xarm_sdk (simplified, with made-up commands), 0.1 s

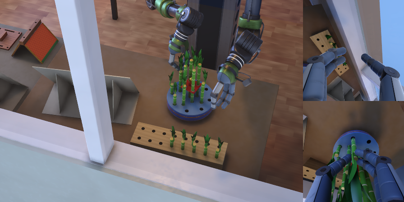R 363 1 179, 10 14 -98, -76 65 2, 5, tips 0 -12 146, 12 12 147, -12 10 147. L 683 257 388, 54 -7 -84, 78 -33 53, 34, tips 0 26 145, 12 -24 146, -12 -25 147. Base. Camera 1700 464 1602, -59 -27 -76, -39 92 -2
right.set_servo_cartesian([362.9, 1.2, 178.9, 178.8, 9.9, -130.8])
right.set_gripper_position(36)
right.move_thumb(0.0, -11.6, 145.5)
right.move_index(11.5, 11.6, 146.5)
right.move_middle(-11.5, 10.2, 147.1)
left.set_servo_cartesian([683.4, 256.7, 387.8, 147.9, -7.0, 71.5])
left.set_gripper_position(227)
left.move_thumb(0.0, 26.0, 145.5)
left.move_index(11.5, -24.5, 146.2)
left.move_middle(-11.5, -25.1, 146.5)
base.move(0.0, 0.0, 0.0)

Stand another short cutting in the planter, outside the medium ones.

right.set_servo_cartesian([362.9, 1.3, 173.9, 178.8, 9.9, -130.8])
right.set_gripper_position(0)
right.move_thumb(0.0, -9.3, 144.8)
right.move_index(11.5, 10.0, 146.7)
right.move_middle(-11.5, 8.3, 146.4)
left.set_servo_cartesian([683.3, 256.7, 387.8, 147.9, -7.0, 71.5])
left.set_gripper_position(226)
left.move_thumb(0.0, 26.1, 145.4)
left.move_index(11.5, -24.6, 146.1)
left.move_middle(-11.5, -25.2, 146.5)
base.move(0.1, 0.0, 0.0)
